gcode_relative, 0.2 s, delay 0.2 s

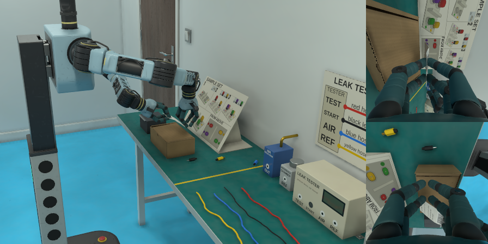R 519 -117 165, 3 18 -98, -100 -2 -3, 3, tips 19 -9 131, 19 10 131, -19 10 131, -19 -10 131. L 459 -11 171, 87 2 -50, 50 1 87, 0, tips 19 5 129, 19 -4 130, -19 -6 129, -19 4 130. Base. Camera -181 -1689 831, 37 86 -36, 92 -39 1

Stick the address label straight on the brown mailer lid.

T1 G91 G1 X-0.8 Y7.9 Z-0.7 A0.0 B0.0 C0.0 S2.9
T2 G91 G1 X-3.8 Y-0.2 Z-15.3
